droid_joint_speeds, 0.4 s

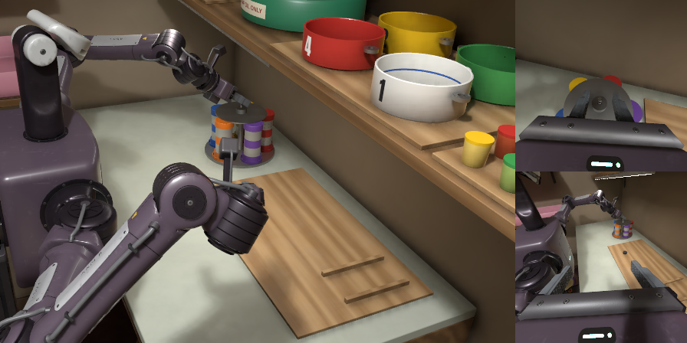R joints 88 118 -40 116 -78 87 -123, 254 -321 327, 21 91 -36, 98 -22 0, 110. L joints 134 66 -119 110 -59 -23 -43, 621 340 169, 81 13 -58, 17 -99 0, 42. Torso joints 528. Base. Camera -54 -1059 827, 41 77 -50, 90 -44 5

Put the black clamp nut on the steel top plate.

[0.00, 0.00, -0.01, 0.00, 0.00, 0.00, 0.00, 0.00, 0.13, -0.08, 0.13, 0.23, -0.09, 0.20, 0.08, 0.58, 0.001, 0.000, 0.000, 0.000]
